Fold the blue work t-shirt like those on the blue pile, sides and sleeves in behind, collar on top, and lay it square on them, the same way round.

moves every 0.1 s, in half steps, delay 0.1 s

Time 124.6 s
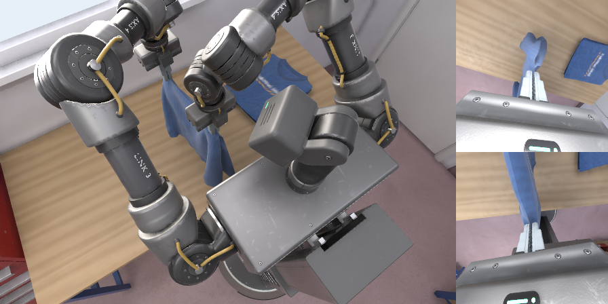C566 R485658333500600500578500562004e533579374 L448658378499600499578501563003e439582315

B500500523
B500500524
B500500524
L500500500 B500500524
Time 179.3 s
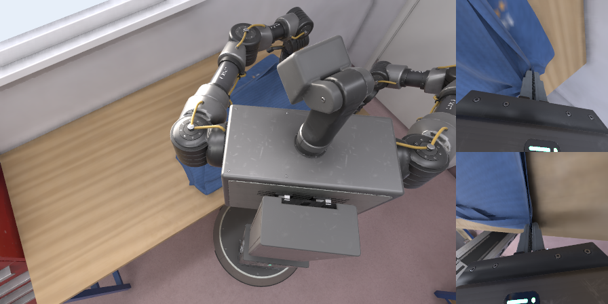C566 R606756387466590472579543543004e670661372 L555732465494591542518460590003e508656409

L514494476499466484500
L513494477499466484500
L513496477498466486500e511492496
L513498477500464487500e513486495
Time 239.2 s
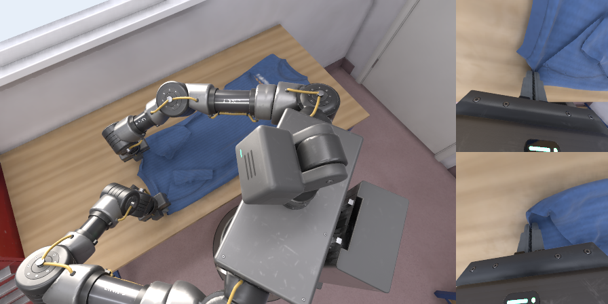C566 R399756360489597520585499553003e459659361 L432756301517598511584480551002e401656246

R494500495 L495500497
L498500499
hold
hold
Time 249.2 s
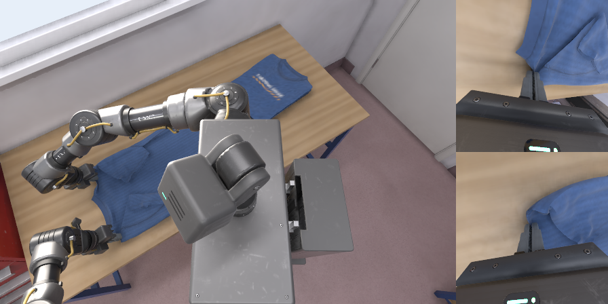C566 R357756334504596526586483549003e403661339 L391757276529594518580466549002e400657219

hold
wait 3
R502500501
hold
hold
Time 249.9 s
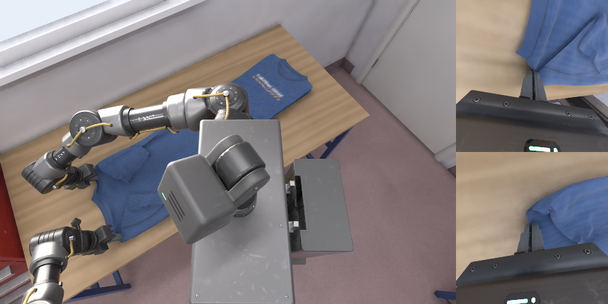C566 R357756335504596526586483549003e403661340 L391757276529594518580466549002e400657219

hold
R500500500
R500500500501500498505 L500498500500500500514
L500498500500500500506
hold
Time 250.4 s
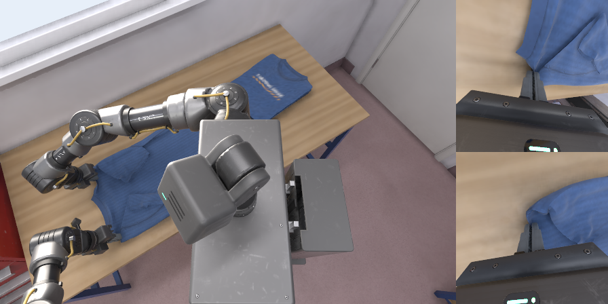C566 R357756335504596526585483549003e403661339 L391757276529594518580466549002e400657219

hold
hold
hold
R500498500500500500509 L500500500500500500509
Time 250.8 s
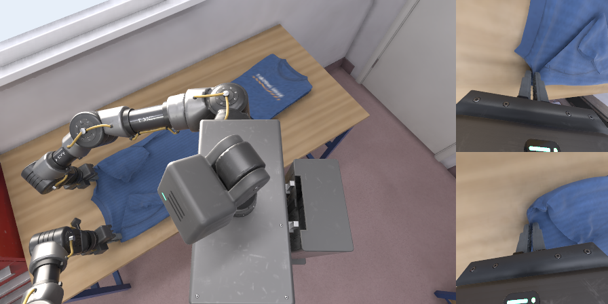C566 R357756335504596527585483549005e403661339 L391757276529594518580466549006e400657219

R498498499 L500498500
R498496499500500500511 L499496497501500498517
R499496497 L499492497
R497490496500502500504 L495488496500498500504
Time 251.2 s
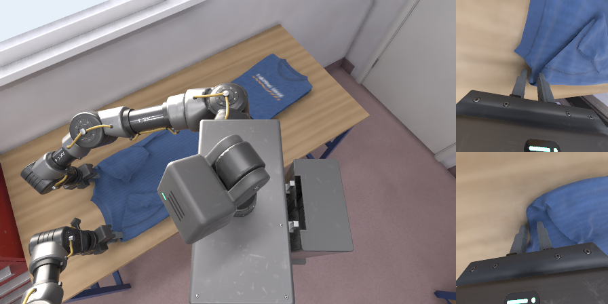C566 R357756335504596527585483549025e403661338 L390756276529594518580465549025e400657219

R495484496 L493482497499500502500
R495474493500500500503 L490474493498500504503
R495464491 L488466492498500504500
R498458490499500502500 L489460490497500505500
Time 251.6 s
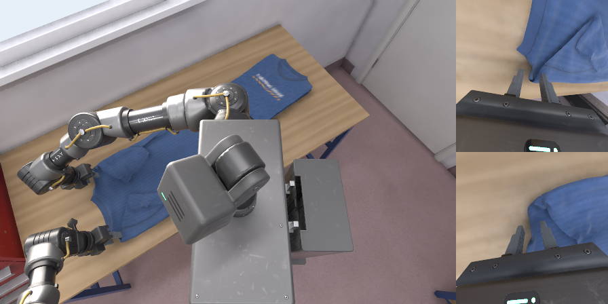C566 R356752333504596526586483549032e402658337 L389752275528594518580467550032e400653218

R500456491497504501500 L491456487497504507500
R503456493495506502500 L497454483495506511500
R508454493494506504500e495450538 L502450477494508513500
R509450495491508505503e497440547 L507446468494508513503
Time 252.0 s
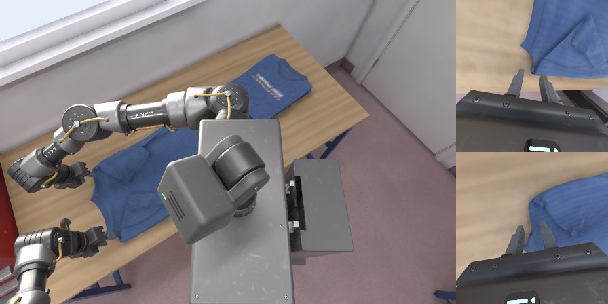C566 R356744332504597524587485547032e401651342 L388744272523596515583473548032e399645214

R513450495491508505500e500440547 L510444461494510513500
R513452495491508505500e502446546 L515444456494510513500
R513456495491508505500 L516446452492510512500e509442462
R513460495491510505500 L516450448492510512500e512442461
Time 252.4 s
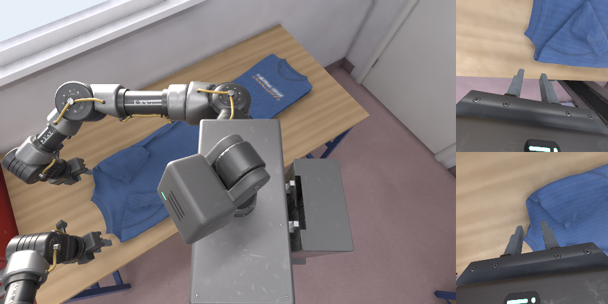C566 R358735331501598519590491543035e402640351 L390733264515598509588483544032e401634206

R513466495491510505500 L518458449495510511500e513450460
R514472498492510503500e507470532 L521466448496510509500
R515474496492512503500e507472528 L522468446497512507500
R514476494493512501500e507476523 L524470441497514505500
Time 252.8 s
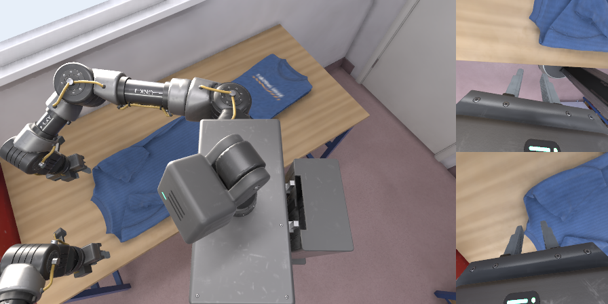C566 R360729330500599514592495538035e403636357 L393726256509599505591490539035e403627200

R515478496493514501500e507480526 L526472437497514505500
R515480496495514502500e507484526 L529474432496514505500
R517482497494512504500 L531478431496514505500
R517484497494512504500 L532480429496514505500
